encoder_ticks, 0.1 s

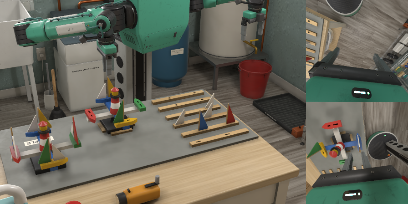R joints 96 99 -77 134 102 -104 -40, 328 -455 1060, 0 0 -100, -97 25 0, 28. L joints 105 58 -87 120 -75 100 -116, 470 261 1095, 0 1 -100, 0 100 1, 110. Torso joints 614. Base. Camera 1748 -1349 1833, -68 55 -48, 62 78 1
3136,3177,1177,3570,3213,863,1597,28,3247,2707,1060,3416,1198,3186,727,110,614,0,0,2048

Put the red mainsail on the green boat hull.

3118,3079,1180,3551,3207,873,1674,28,3247,2707,1060,3416,1198,3186,726,110,614,0,0,2048
